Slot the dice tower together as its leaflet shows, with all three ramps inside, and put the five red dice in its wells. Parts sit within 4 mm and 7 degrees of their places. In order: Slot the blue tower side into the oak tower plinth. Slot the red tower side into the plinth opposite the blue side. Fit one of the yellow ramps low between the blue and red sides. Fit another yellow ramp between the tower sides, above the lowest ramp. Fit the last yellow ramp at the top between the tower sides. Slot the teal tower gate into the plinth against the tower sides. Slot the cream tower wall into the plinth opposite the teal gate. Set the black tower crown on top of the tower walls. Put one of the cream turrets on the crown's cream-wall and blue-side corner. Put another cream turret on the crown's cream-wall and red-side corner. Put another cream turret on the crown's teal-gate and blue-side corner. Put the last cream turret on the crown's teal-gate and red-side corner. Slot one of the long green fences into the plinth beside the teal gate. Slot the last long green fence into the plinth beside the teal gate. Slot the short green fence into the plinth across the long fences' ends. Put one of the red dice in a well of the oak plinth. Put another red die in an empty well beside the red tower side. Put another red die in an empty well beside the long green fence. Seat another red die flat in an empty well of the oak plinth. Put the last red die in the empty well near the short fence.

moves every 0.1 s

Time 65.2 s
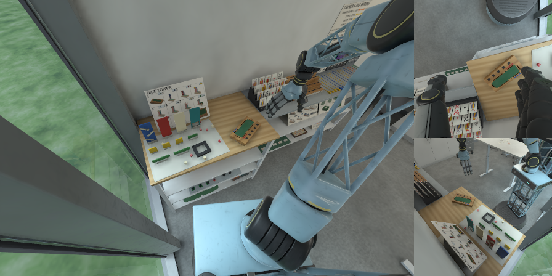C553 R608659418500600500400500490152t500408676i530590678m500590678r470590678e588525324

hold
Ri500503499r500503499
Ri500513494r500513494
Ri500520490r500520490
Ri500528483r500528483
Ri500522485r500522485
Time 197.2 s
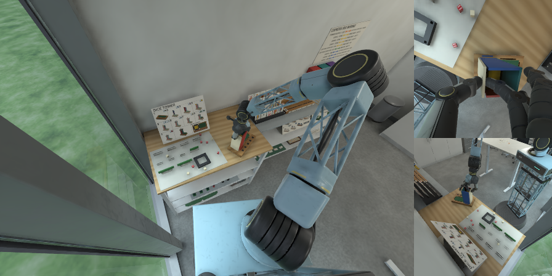C553 R552722423501599515561487578003t500487676i530595676m500513677r470595676e610570358

Rt500500499m500501500
Rt500496499i500502499m500505500r500502499
R500499500t500489500i500515492m500511501r500515492
R500491500t500484500i500517491m500517501r500517491
R498483499500501500500t500484500i500516490m500522501r500516490
R487478495499504500500t500487501i500515490m500517501r500515490
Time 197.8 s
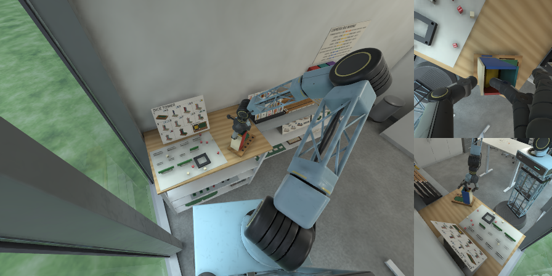C553 R552719423501599515562487578031t500473675i530610668m500528678r470610668e610568356

R472479490497508500500i500513490m500506500r500513491
R454484485496511500500i500510492m500499500r500510492
R443493481496512500500t500498500
R440505480497512500500i500503497r500503497
R441518482497511500500r500505496
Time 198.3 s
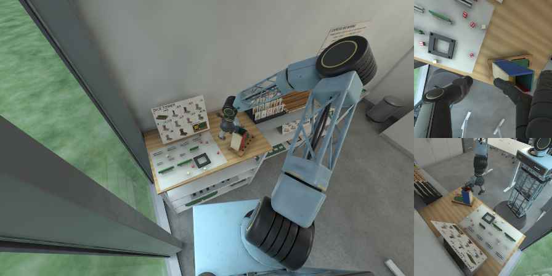C553 R530713415504599510575491566044t500466676i530621661m500533678r470621660e596563362

R447532484496511500500
R453543487496511501500i500503497r500503497
R462551488497511501500
R467555488498510501500i500503497
R473555489498508501500i500503497
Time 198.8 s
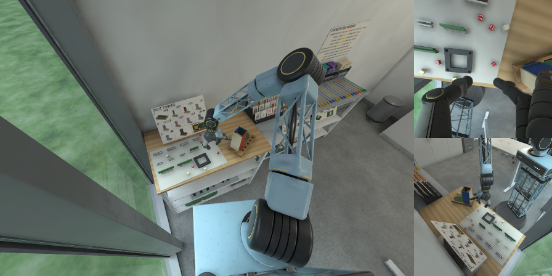C553 R508735408504600503586494550044t500465676i530618663m500533678r470625657e577579378

R477553490499505501500i500506494
R483546493500503501500
R487538494
R492527496
R495517497
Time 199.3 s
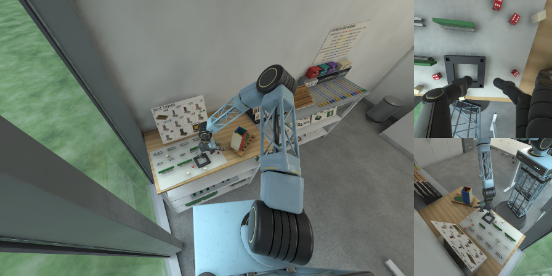C553 R499757404504600501589496546044t500465676i530619662m500533678r470625657e566597386

R498508499
R500503499
hold
hold
R500500500
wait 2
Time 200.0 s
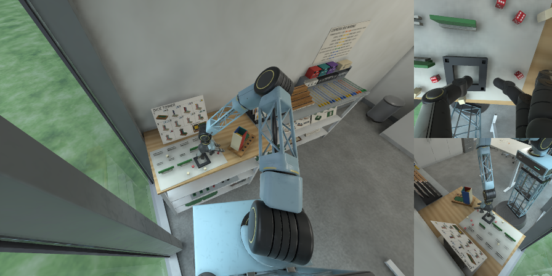C553 R499759404504600502589496546044t500465676i530619662m500533678r470625657e565598387

R500505501t500504500m500497500e502505501
R500510501t500507500m500494500e498512503
R500515500t500510500m500491500e498512503
R500515500t500511500m500489500e496512503
R500512500t500511500m500489500e498509502
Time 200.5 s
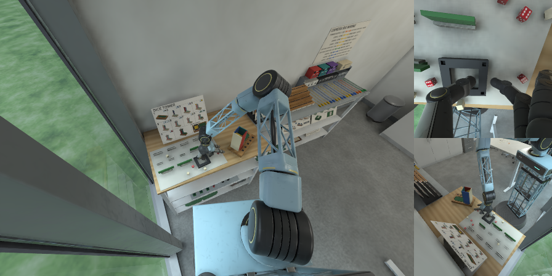C553 R499764404504600502589496546027t500474676i530619662m500525678r470625657e565603388

R500507501t500504499m500495499r500499501e497507502
Rt500513495i500503498m500481493r500494505e499503501
Rt500523490i500499500m500467484r500493506
R500500499t500530485i500495503m500458476r500493506
Rt500529486i500492506r500492506
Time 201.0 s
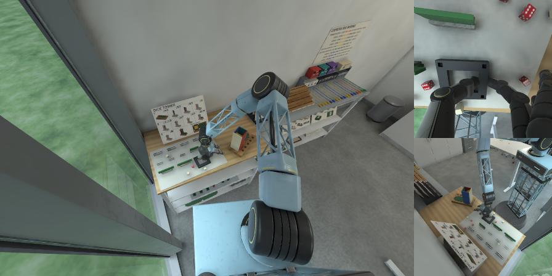C553 R499766404504600502589496546013t500481675i530617663m500517677r470619662e564604388

Ri500492505r500492506
Ri500492505r500492506
Ri500492505r500492505
Ri500492505r500492505
Ri500492505r500492505
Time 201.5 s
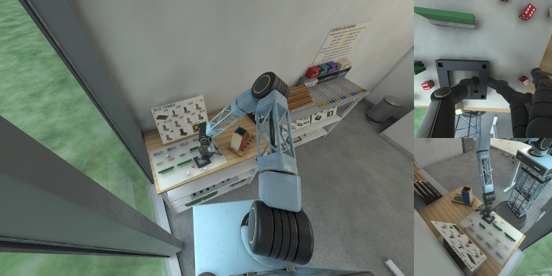C553 R499766404504600502589496546013t500481675i530605671m500517677r470607670e564604388

Ri500492504r500492504
R500499500i500493503
R500496500
R500491500i500497502r500496502
R500487500
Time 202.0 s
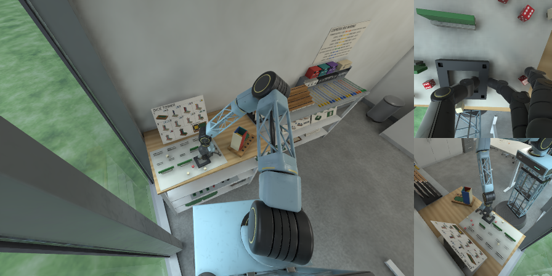C553 R499765404504600502589496546013t500481675i530596676m500517677r470598675e565603388

R500485500
R500486500
R500490500
hold
R501499500
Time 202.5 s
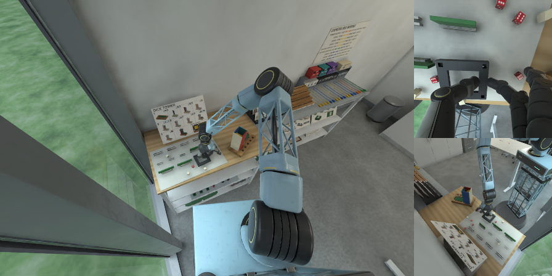C553 R499760404503600502589496546013t500481675i530595677m500517677r470595676e565599387

hold
R500499500
hold
hold
R502492503500498500500
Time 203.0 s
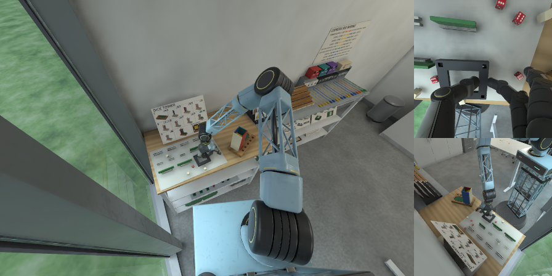C553 R499759404504600502589496546013t500481675i530595677m500517677r470595676e566599387

R504483507500496500500
R508471515500495500500
R511465521500494500500
R516457528500493500500
R521452531499493500500
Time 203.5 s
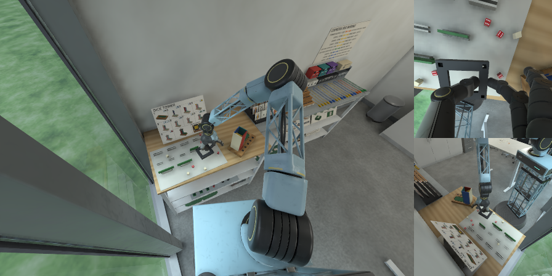C553 R504743414504600503583495555013t500481675i530595677m500517677r470595676e572589383

R527449532499493500500
R532451531499493500500
R537454528500492500500
R543458526500492500500
R550464522499493500500
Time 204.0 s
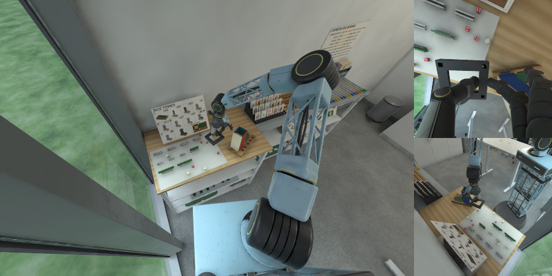C553 R522719429503600503575496566013t500481675i530595677m500517677r470595676e589577373

R555470519499493500500
R559479515499493500500
R562486513500493500500
R562494509500493500500
R559499506500493500500
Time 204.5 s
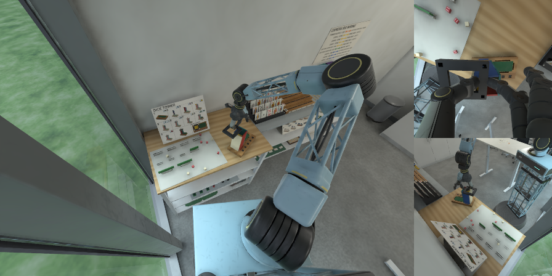C553 R552711435502600503566496575013t500481675i530595677m500517677r470595676e609575361

R550504503499494500500
R540506503499495500500
R527506502
R518504501
R509502500
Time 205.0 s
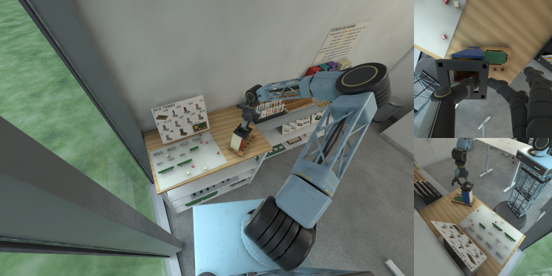C553 R568713436502600502562497579013t500481675i530595677m500517677r470595676e620579355

hold
R501501500
hold
hold
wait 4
R499500501
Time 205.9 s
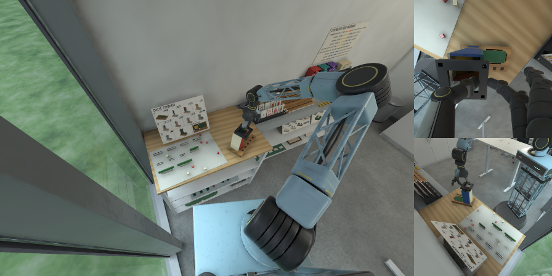C553 R569714436502600502562497578013t500481675i530595677m500517677r470595676e620579355

R497500502
R495501503501499500500
R494501503
R495502503
R495501503
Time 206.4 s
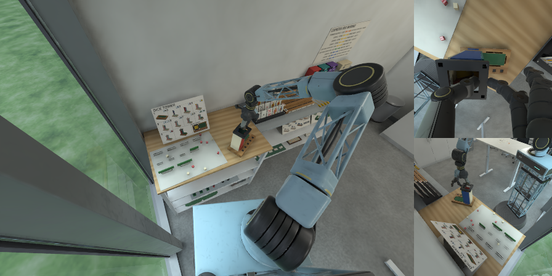C553 R567715438502600503561496579013t500481675i530595677m500517677r470595676e619579357

R495502503
R495501503
R496503503
R497503503
R498505501
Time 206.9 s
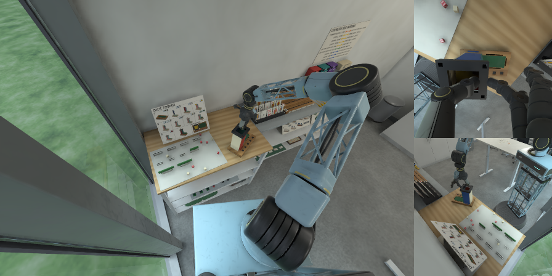C553 R564716439502600503561496579013t500481675i530595677m500517677r470595676e617581358

R499505500501500500500
R500506500
R500506500
R499506500
R499505500
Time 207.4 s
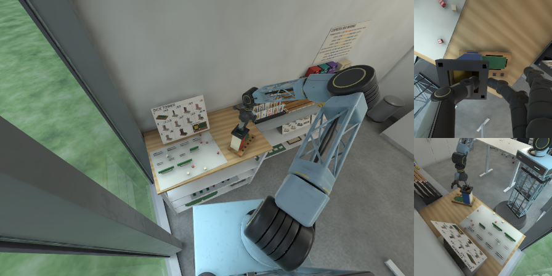C553 R564719439502600504561496579013t500481675i530595677m500517677r470595676e617582359

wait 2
Rt500524489m500464481r500499500
R500500499t500510496m500484494
Rt500499500m500499500r500501500
Rm500501500r500501500
Rt500499500
hold
Rt500498500m500501500
Rt500493500i500507496m500505500r500507497
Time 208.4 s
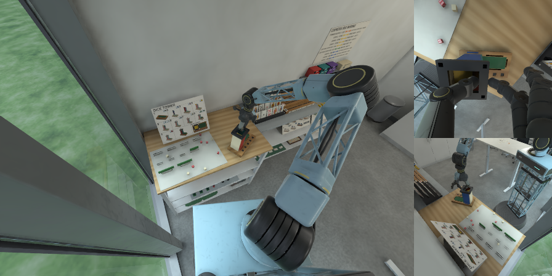C553 R564719439502600504561496579019t500478675i530595677m500521677r470596676e617583360

Rt500487500i500517491m500511500r500516491
R500499500t500489500i500522486r500517490
R500492500t500493501i500519487m500506501r500514491
R499483501i500511491r500512491
R489478503i500510491r500510492
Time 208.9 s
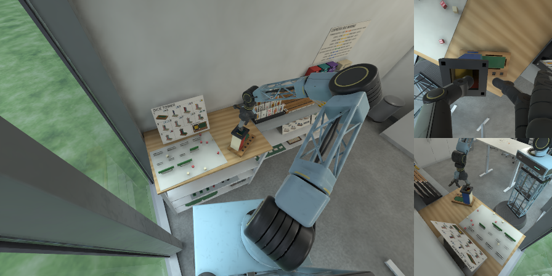C553 R564715439502600504561496579041t500467676i530617663m500531678r470618663e617581359

R476479506i500509492r500505495
R459490512500499500500i500508493r500505496
R449504516500498499500i500505496r500505496
R447522515i500504496r500505496
R451535512i500501499r500504496
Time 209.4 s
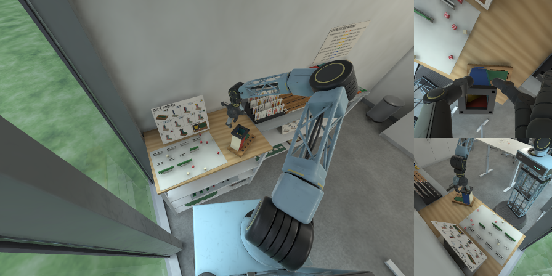C553 R543716445503600504560495580041t500467676i530624658m500531678r470624658e606583367

R458544508501499500500
R461548505r500502498
R462550503501499500500r500504496
R462550502501499500500
R463548502
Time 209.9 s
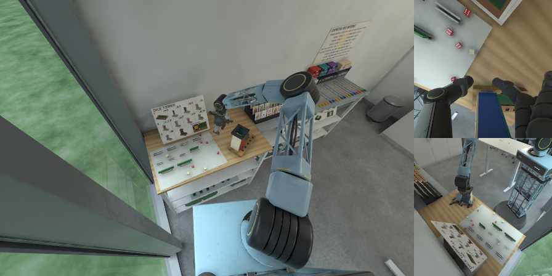C553 R523741448503600504559495581041t500467676i530625657m500531678r470622659e590600381

R466544501501499500500
R471536501
R476529500501499500500
R483520500
R489513500
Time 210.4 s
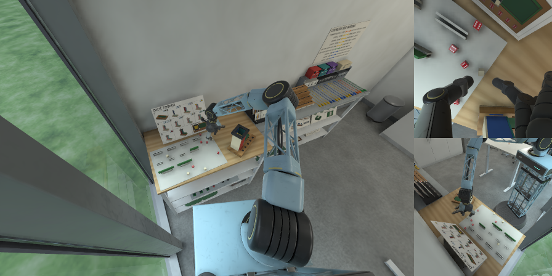C553 R510756448503600504558495582041t500467676i530625657m500531678r470622659e578614387

R494506500501500500500
R498503500
hold
hold
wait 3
R501505500500501500500t500504500m500496500r500503498
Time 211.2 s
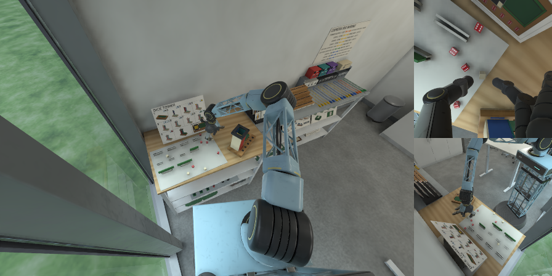C553 R509757448503600505558494581041t500467676i530625657m500531678r470622659e576615388

R501510500t500507500m500493500
R501515499500502500500t500510500m500490500
R500515500t500512500m500489500
R500512499t500502500m500498500
R499507500t500509497i500497502m500487495r500497502
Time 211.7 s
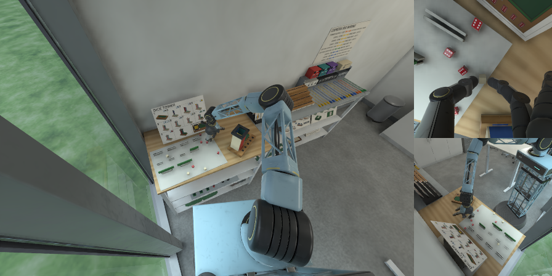C553 R509764448503600504559494580019t500478676i530625657m500520678r470624657e575620388

R500502500t500502500i500500499m500498500r500501500
Rt500504500i500501499m500496500
R500500500t500506498i500501500m500492497r500500501
Rt500517493i500496503m500473487r500494505
Rt500526486i500493506m500460476r500493506
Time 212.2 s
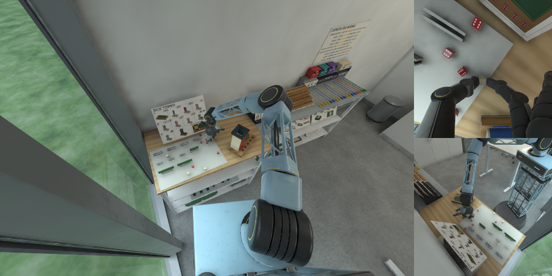C553 R509764448503600505559494580011t500481675i530623658m500515677r470623659e575620388

Rt500527486i500492506m500460476r500492506
Rt500528486i500492506m500460476r500492506
Ri500492506r500492506
Ri500492505r500492505
Rt500527487i500492505r500492505
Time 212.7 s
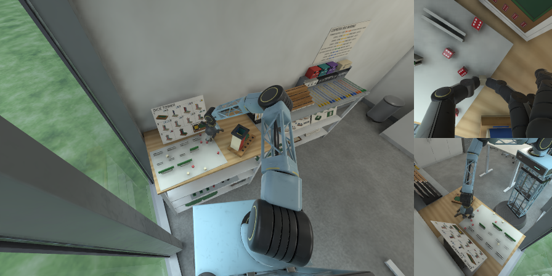C553 R509764448503600505559494580009t500482674i530611667m500515676r470611668e575620388

R500498500i500492505m500459475r500492505
R500496500i500492505r500492505
R500491500i500492505r500492505
R500487499i500491504r500493503
R500485499
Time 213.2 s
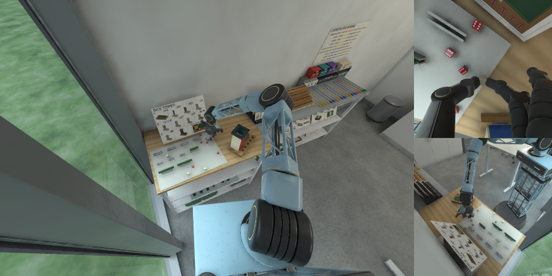C553 R509761448503600505559494580009t500482674i530599674m500515676r470599675e575618388

R500487499
R501491501i500499501r500498501
hold
R501499500
hold
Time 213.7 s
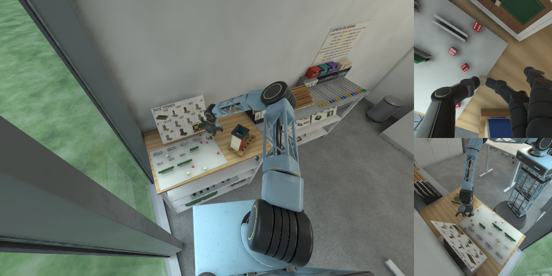C553 R509757448503600505559494580009t500482674i530595676m500515676r470595676e576615387

hold
R503491499
R507481497
R514467495501501500500
R519458492
R523448490500501500500
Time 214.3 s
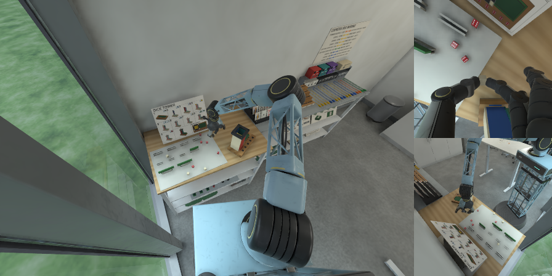C553 R514746446503600506560493580009t500482674i530595676m500515676r470595676e582605384

R526443488499501500500
R529440486499502499500
R530440483499502499500
R533447478
R536457475498501499500
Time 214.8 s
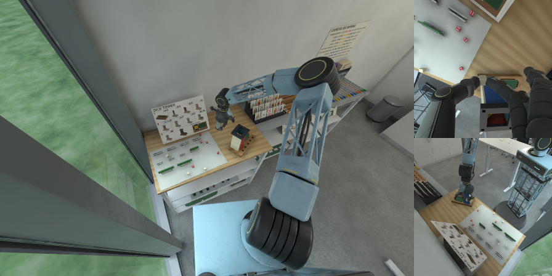C553 R529717439504600506562492578009t500482674i530595676m500515676r470595676e596581371

R537473474498501500500
R534486478
R527497483
R518499490
R509501494
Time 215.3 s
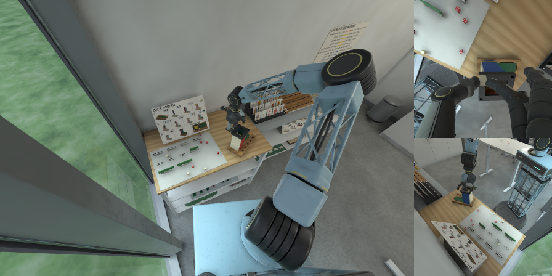C553 R543710429504600505563493578009t500482674i530595676m500515676r470595676e607571361

hold
hold
R500500500
hold
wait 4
R500501500
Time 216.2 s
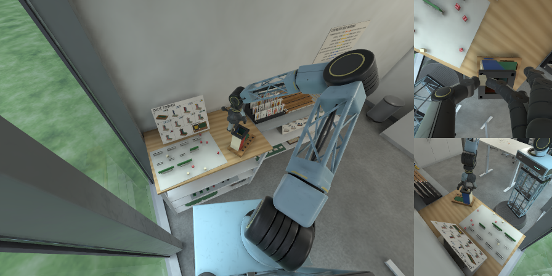C553 R544710428504600505563494578009t500482674i530595676m500515676r470595676e608571360

R499503500501500499500
R499504500
R499504500
R500504500
R501505500
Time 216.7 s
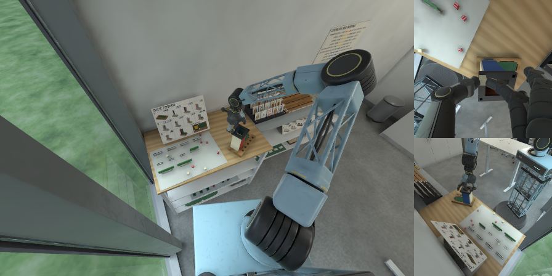C553 R544712428505600506563492578009t500482674i530595676m500515676r470595676e607572361

R500506499
R500506499
R500505500
hold
hold
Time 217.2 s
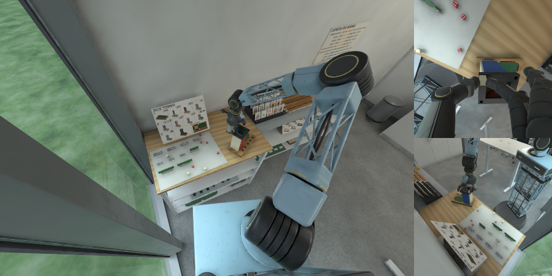C553 R544714428505600505563492578009t500482674i530595676m500515676r470595676e607573362

hold
Rt500520491m500467482
Rt500507497m500488495
Rt500499500m500500501
Rm500501500
hold
Rt500499500m500500499
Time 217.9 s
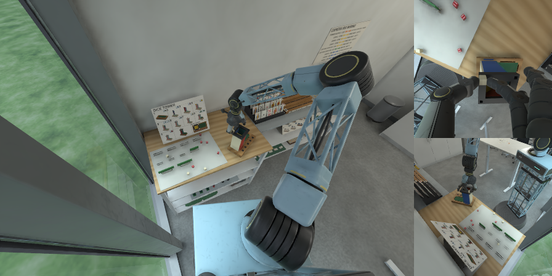C553 R544714428505600506563492578014t500480675i530595676m500517677r470595676e607573362

Rt500497500m500502499
Rt500492500i500510495m500507500r500510495
Rt500487501i500517491m500513501r500519490
R500498500t500490501i500517490m500511501r500520489
R500490499i500515490r500515490
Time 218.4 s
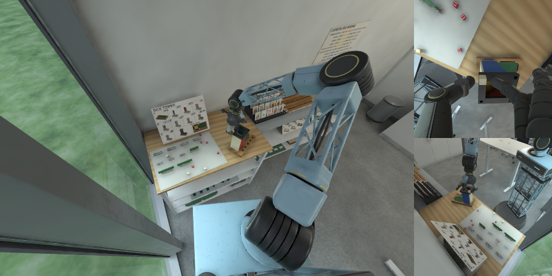C553 R544714428505600506563492578036t500469676i530611668m500529678r470614666e607573362

R498482497i500512491r500511491
R489481485500502500500i500511491r500509492
R477487471500503500500t500499500r500505496
R465496460500503500500i500504496r500505496
R458506454500504501500i500502498r500505496
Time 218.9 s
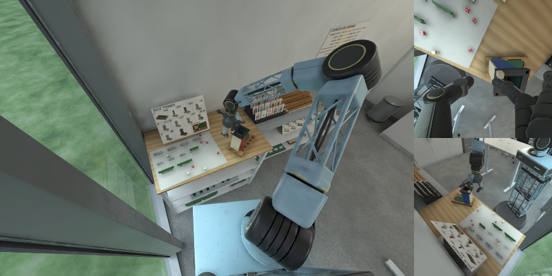C553 R534708416505600506565492575039t500468676i530624658m500530678r470622659e603565359

R455521455499504501500
R456533460499504501500
R458543465499503501500
R461548468499503501500
R464551469499503500500
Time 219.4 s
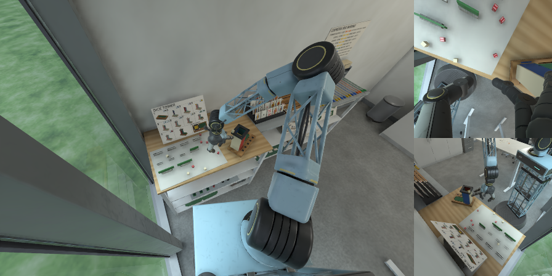C553 R513727397505600504570494571039t500468676i530624657m500530678r470625657e586570370

R466552470500503500500
R467551471500502501500
R470548472500502501500
R475542476500502501500e474541520
R480535481501502501500e480535515
